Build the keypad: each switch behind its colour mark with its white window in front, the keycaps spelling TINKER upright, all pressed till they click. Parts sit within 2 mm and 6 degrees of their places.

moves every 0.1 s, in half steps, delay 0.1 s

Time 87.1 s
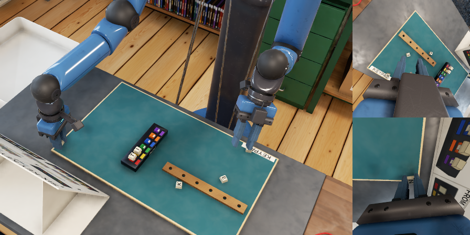C549 R428747431499600498468498405017e472678498 L557715411478588457403478503030e600704498

R522442502475488518500
R541452501467476524500
R557462499461468530500
R577476500464458532500
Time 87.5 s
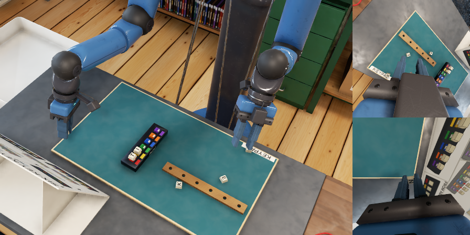C549 R435735432485596475483473405017e482691511 L557715411478588457403478503030e600704498

R593492500470446534500
R603500499485440528500
R606500499501440522500
R604500497516440516500
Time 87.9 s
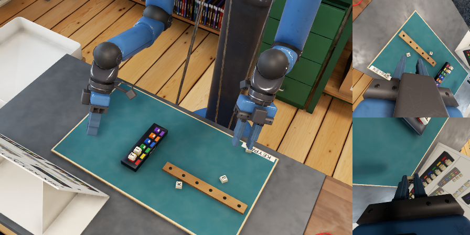C549 R456733431480586453529459413017e497701530 L557715411478588457403478503030e600704498

R604502497527440514500
R604502497544438508500
R599502499561440504500
R583500498561450499500
